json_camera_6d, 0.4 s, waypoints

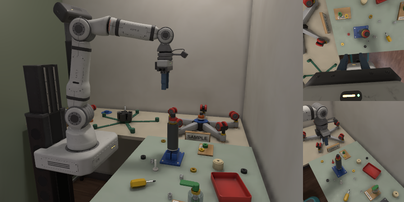R 63 -67 953, 0 98 22, -31 21 -93, 34. Camera 465, -1 -98 -22
{"arm": {"position": [0.063, -0.067, 0.953], "rotation": [0.951, 0.065, -0.302, -0.309, 0.209, -0.928], "gripper": 0.034}}

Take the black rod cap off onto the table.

{"arm": {"position": [0.093, -0.005, 0.885], "rotation": [0.951, 0.060, -0.303, -0.309, 0.204, -0.929], "gripper": 0.034}}
